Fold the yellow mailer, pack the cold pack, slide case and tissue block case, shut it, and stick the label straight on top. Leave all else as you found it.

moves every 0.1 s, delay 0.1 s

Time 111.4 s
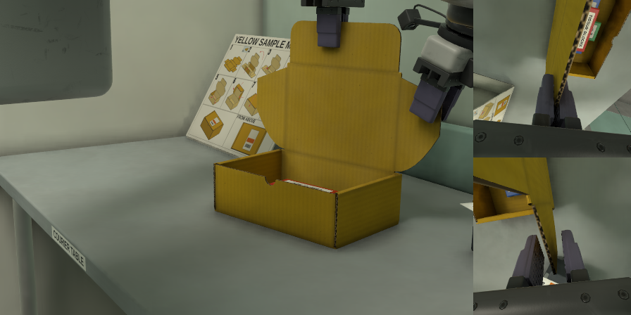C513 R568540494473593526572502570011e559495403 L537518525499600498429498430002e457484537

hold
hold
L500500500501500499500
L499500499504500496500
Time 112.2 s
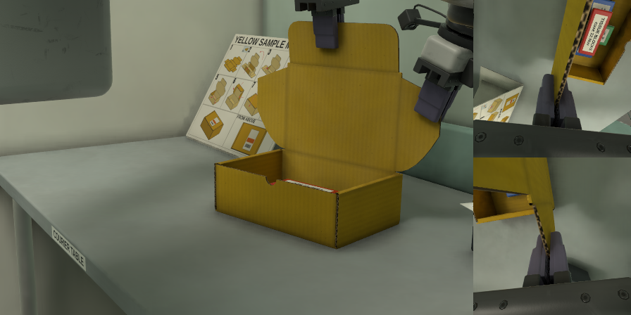C513 R568540494473593526572501570002e559495403 L536518524516597515430522432002e451484540

L497502497514500487500
L497503497514500486500
L497503497514500486500
L497503498514500487500
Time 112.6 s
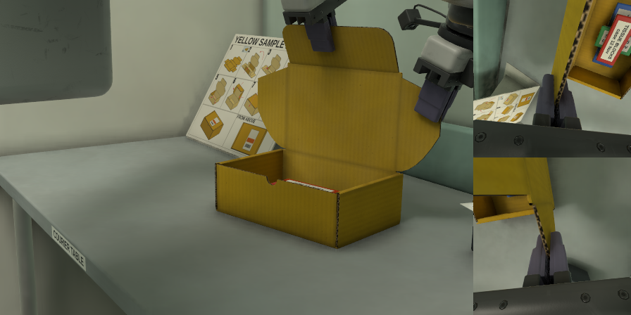C513 R568540494473593526572501570002e559495402 L534519523533589532437546438002e445486543

L497503498514500487500e489503504
L497504498514500487500
L498504498514500487500
L498504498514500487500
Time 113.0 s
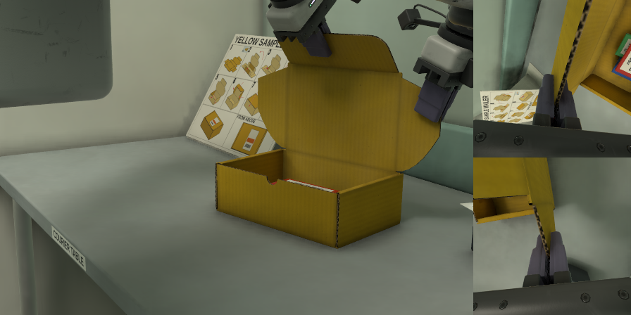C513 R568540494473593526572501570002e560496402 L533521521552570549450571451002e441488544

L498504498514500487500
L498505499514500487500
L498505499514500487500
L499504499512499489500
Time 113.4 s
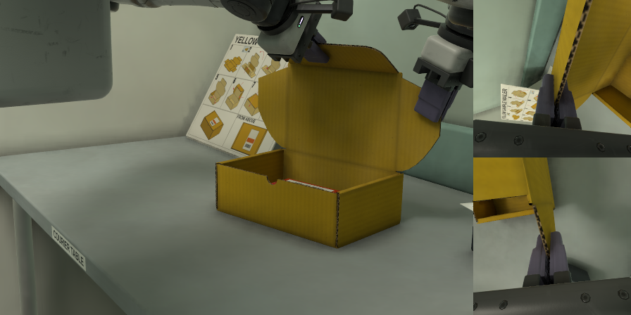C513 R568540494473593526572501570002e560496402 L532522521563550560464587465002e439494544

L499503500509499491500
L500502500505499495500
hold
hold
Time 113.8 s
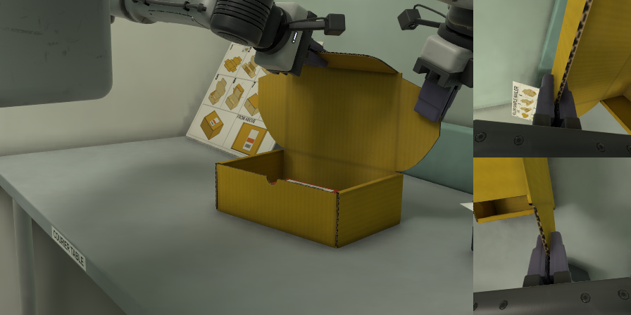C513 R568540494473593526572501569002e560495402 L532523520566540563472592472002e439496543

L501499501497499504528
L501497502493499508500e503489501
L501496502489499511500
L501495501488499513500
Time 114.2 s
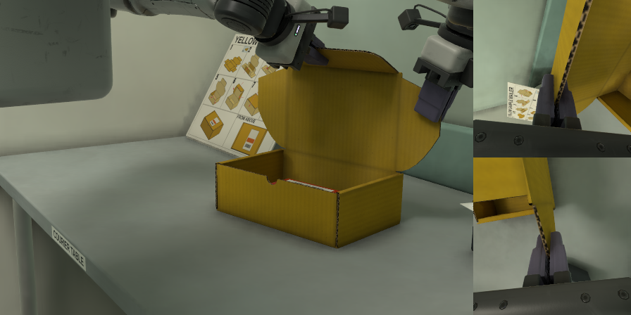C513 R568540494473593526572501570002e559496403 L532522521561553559462585463010e439493544

L499492498487500513500
L497487496487500513500
L494480495487500514500
L492474493486500513500
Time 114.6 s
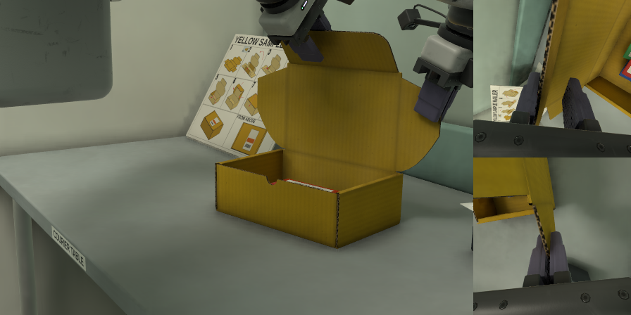C513 R568540494473593526572501570002e559495403 L531516520548574547447567448030e441486544

L488471497486501512500e497478502
L483472505485501511500
L476482522484502508500
L470493535482503505500
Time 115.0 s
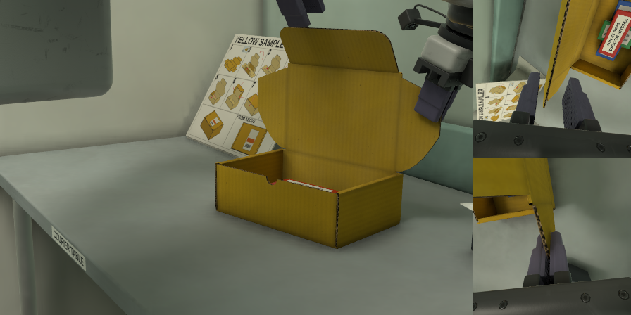C513 R568540494473593526572502570002e559495403 L524506522536589528437545437030e435479546

L467500541481502504500
L469503541481502504500
L476511539482503503500
L482520537482503503500
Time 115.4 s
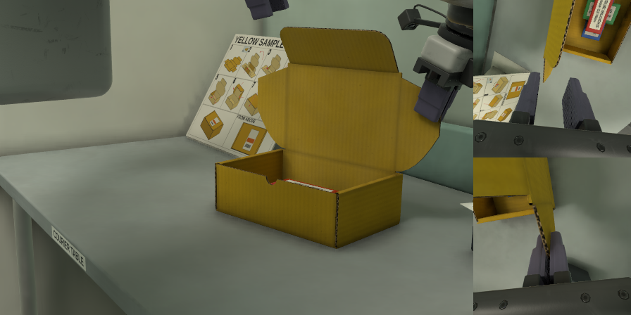C513 R568540494473593526572502570002e559495403 L511507540531595501432523430030e418482549

L489532533482503504500
L496539530482502504500
L501540521486502503500e508513499
L503537511491501501500
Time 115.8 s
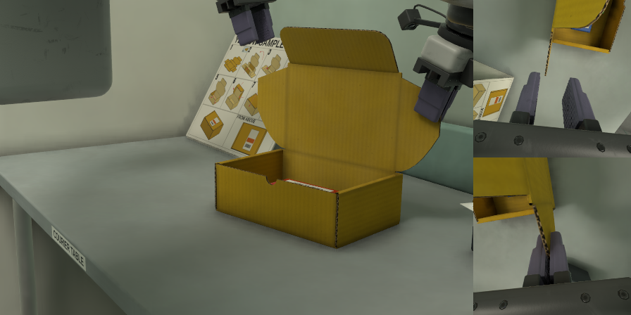C513 R568540494473593526572502570002e559495403 L509522552526593475429501430030e417488548

L505534501496501501500
L508532494
L509530491500500500500
L507526492
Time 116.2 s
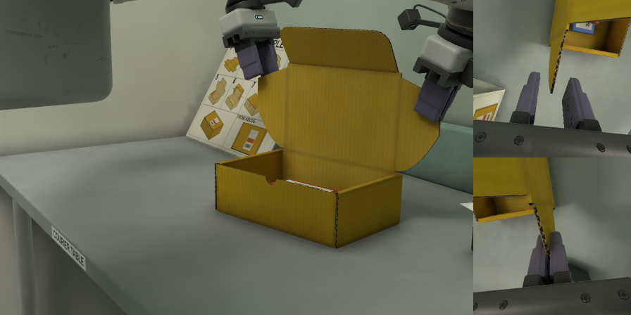C513 R568540494473593526572502570002e559496403 L512536551525593471428498431030e420494547

L504516495
hold
hold
hold
L500500500
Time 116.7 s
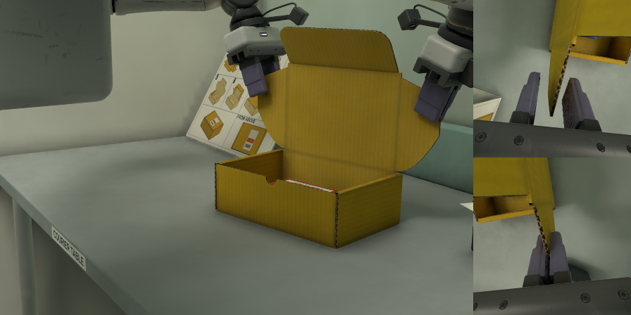C513 R568540494473593526572502570002e559496403 L513540550525593471428498430030e421496547

L500500500500500500470
hold
hold
hold
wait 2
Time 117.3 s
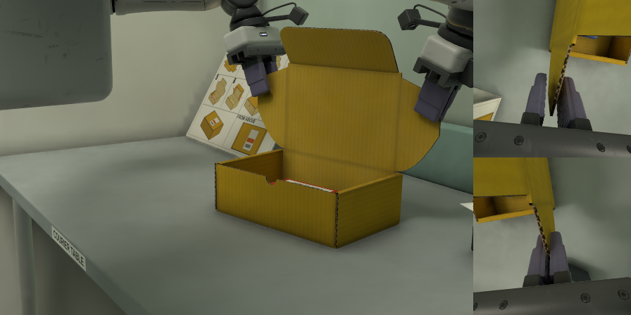C513 R568540494473593526572502570002e559496403 L513540550525593471428498430008e421496547

hold
hold
R499500500500501500500 L500500499500499500500
R498500499500506500500 L498500497501494500500
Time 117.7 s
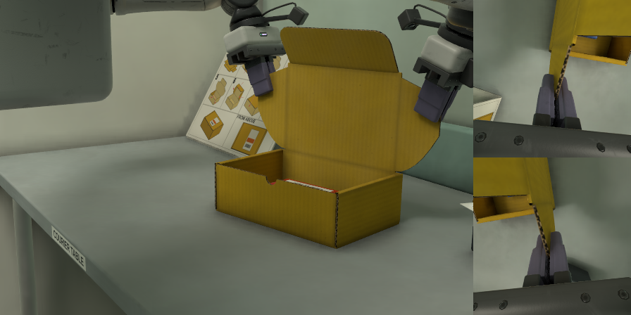C513 R568540494473593526572502569002e560496402 L513540550525593472429498430002e421496547

R496500497501511500500 L497500495501488499500
R494500496501516499500 L496500493501484499500
R493500496501519499500e508497483 L496500493501482499500
R492500496501520500500 L496500492501481500500
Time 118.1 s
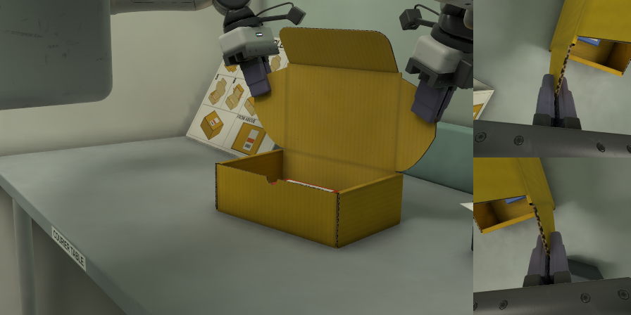C513 R565540492482593533587499549002e563496396 L511540547533593481448500414002e415496547

R492500497501519500500 L497500492500480500500
R492500497500519500500 L498501492500480500500
R492500498500520500500 L498500492500480500500
R492500499500520500500 L498500491500480500500
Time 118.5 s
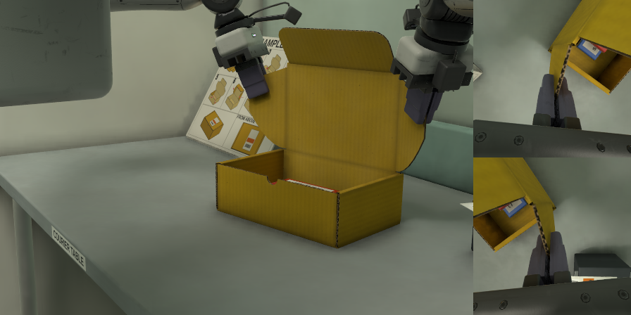C513 R562540490493592537598499521002e565495392 L509540544537592492476501403002e411495547

R492500499500520500500 L499500491499480500500
R492500500500520501500 L500500492499480500500
R492500501500519501500e500495502 L501500492500480500500
R492500501500519500500 L501500492500481500500
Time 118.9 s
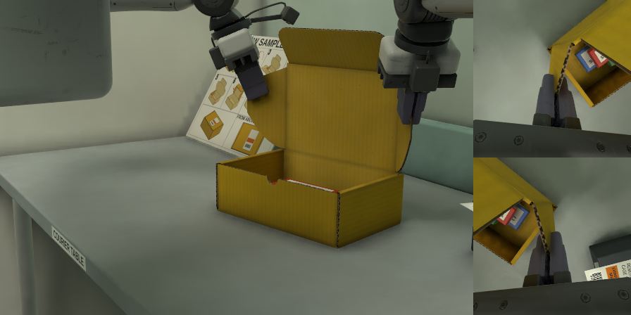C513 R559540490502592538600499496002e565494391 L509540541539592502502501400002e410496547

R492500501500519500500 L501500492499481501500
R492500502500519500500 L501500492499481500500e508500500
R492500502500520500500 L502501492500480500500e509500500
R492500502501520500500 L502501492500480500500e510501500
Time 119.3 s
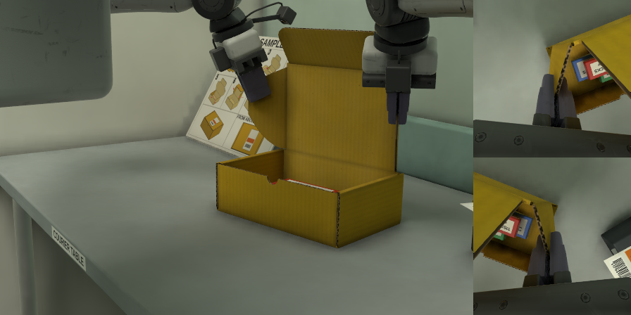C513 R555540491513592536594499467002e564494394 L510540537537592513531501405002e412496547

R492500502501519499500 L502501492500481499500
R492501503502519498500 L502502491501481498500
R491502502504519498500 L501503491502481497500
R491503501506518497500 L501504490503482495500
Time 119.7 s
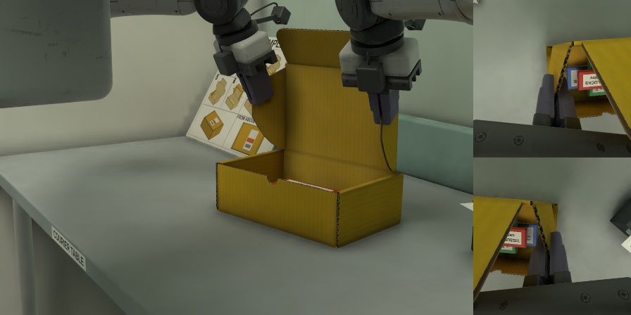C513 R551541492527590534579499439002e562495397 L510541533535590527559501419002e416498547

R490504499507516495500 L500505490504484493500
R489506497510513493500 L497507489507487490500
R489509495512510491500 L495509489509490488500
R490511493513506489500e500512494 L493512490511494487500
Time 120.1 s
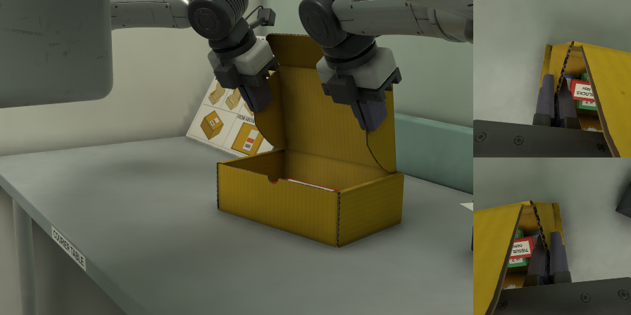C513 R547544490544580541567501425002e561500398 L509544529542580543573499432002e417503546

R491512492513502487500e500512493 L492513491513498487500
R492514491513499486500e500515491 L491514492514501487500
R493514491513498486500e499517491 L491515493514502488500
R494515492513498485500 L492516494515502488500
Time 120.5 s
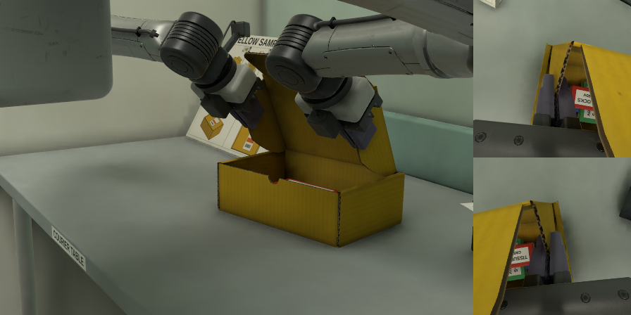C513 R544549487557562554568502427002e561506395 L506549526555562556572498430002e412510544

R495515493512498486500 L493516495514502488500
R495514494511498488500 L494514496512501490500
R496511496509499490500 L496512497510501492500
R498506498 L498507498506500495500
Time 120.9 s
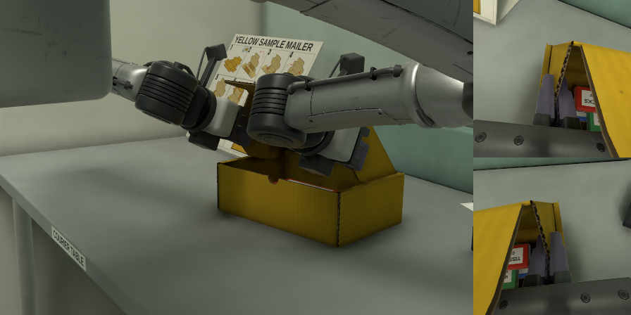C513 R542555485565541564570500428002e559514392 L503555524565541564570500428002e409517541

R499502499502500498500
R500500500
hold
L500500501500500501524
hold
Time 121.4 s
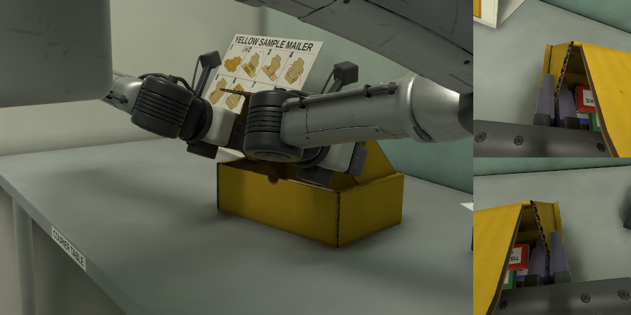C513 R542555485566539564570500428002e558515392 L503555524566539564570500428002e408518540

hold
hold
hold
hold
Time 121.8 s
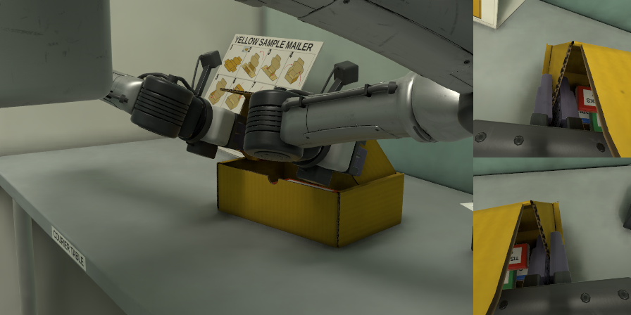C513 R542555485566539564570500428002e558515392 L503555524566539564570500428014e408518541

hold
hold
L498499498
L491494492499501502500e497493503
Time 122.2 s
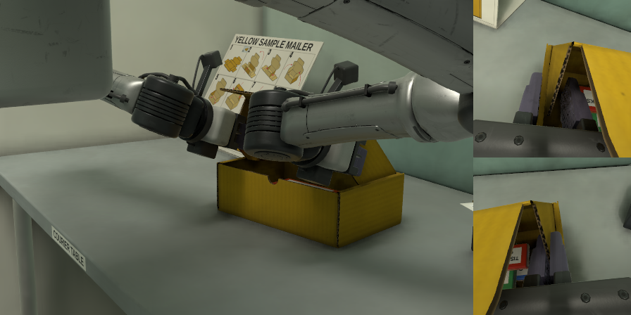C513 R542555485566539564570500428002e558515392 L503555523566539564570500429026e408518541

L484488487498503505500
L480486491498504508500
L479487500498505510500
L479488512499507513500
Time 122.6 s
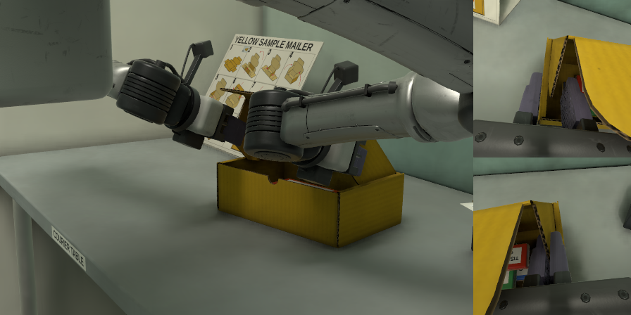C513 R542555485566539564570500428002e558515392 L496551520565546560566504425026e403511543

L480490522500509515500
L486490524500511515500
L493489520499512515500
L501488516498513514500
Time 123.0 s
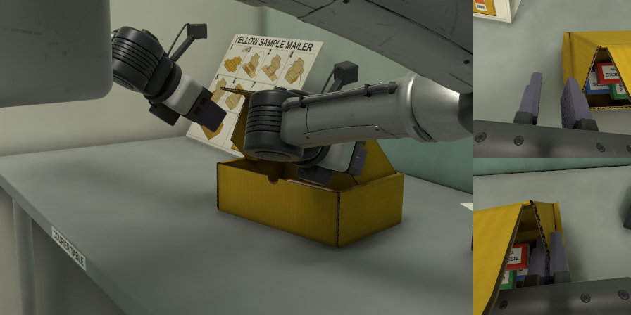C513 R542555485566539564570500428002e558515392 L489546528561560551553517417026e391498545

L508487514497514513500
L511487512497515512500
L511488511497515512500
L512489510497515512500
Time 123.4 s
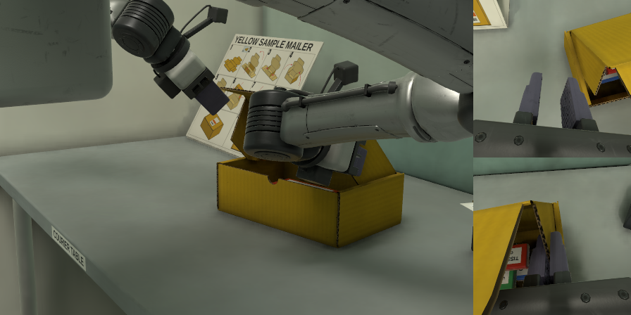C513 R542555485566539564570500428002e558515392 L493541534558573536530522407026e391492546

L513491509497515512500
L514494507497515512500e516489505
L515497505497515512500
L516499503497515512500
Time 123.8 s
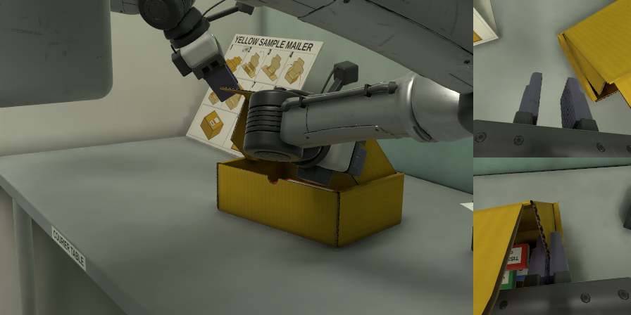C513 R542555485566539564570500428002e558515392 L499537538549585519502521402026e398487547

L516502502497514512500
L516504501497514512500
L517506500497515512500
L518507499497515512500
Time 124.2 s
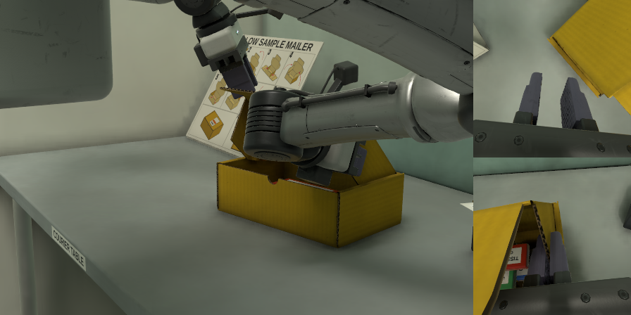C513 R542555485566539564570500428002e558515392 L505538538537593507480515403026e410487549

L519508499497515512500
L519508498497515512500
L519509498497514511500
L519509498497514511500
